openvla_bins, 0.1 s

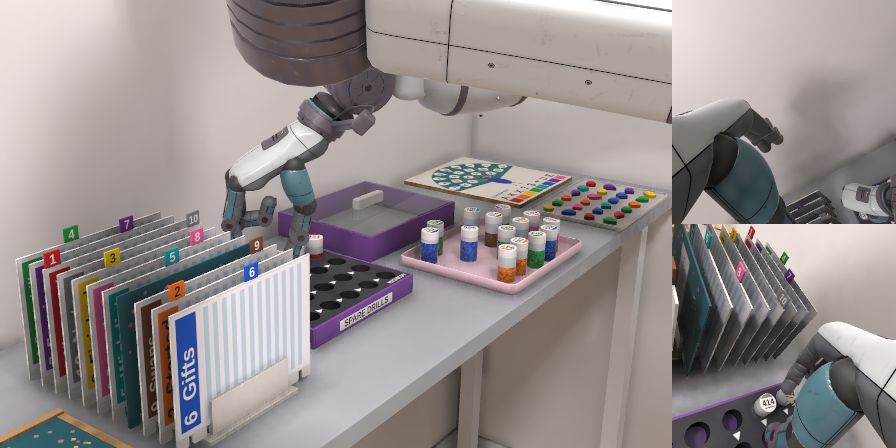R -90 31 1213, -1 94 34, -100 3 -9, 25, tips 22 27 153, 23 88 155, 9 55 88. L -92 -351 1008, 0 94 33, 82 19 -54, 119, tips 22 14 152, 30 -130 154, 6 -130 154. Camera 1325, 0 -94 -33

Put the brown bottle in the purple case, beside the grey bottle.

142 124 139 129 127 128 53 128 128 128 128 128 128 128 128 128 128 128 128 128 128 128 255 128 128 128 128 128 128 128 128 128
